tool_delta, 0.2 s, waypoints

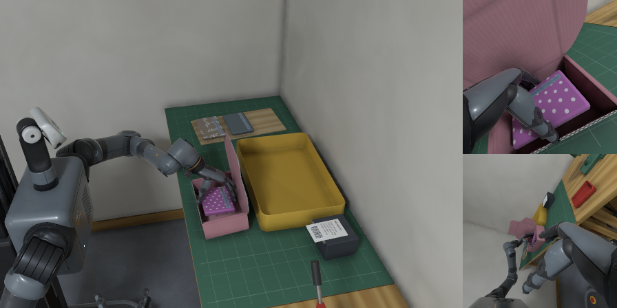R -280 976 717, -21 -16 96, 93 28 25, 96, tips 17 -13 122, 29 106 123, 6 107 125, -18 107 121. L -54 1083 1199, 5 98 -21, -98 0 -21, 96, tips 17 18 120, 29 -103 124, 6 -105 125, -18 -103 122. Base. Camera 1912, 0 59 80, 100 0 0

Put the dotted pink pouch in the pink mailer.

R500504500500500500500t500500500i500500500m500500500r500500500 L493498533501499500492t500479506i499512504m500506501r500502500 B499500500
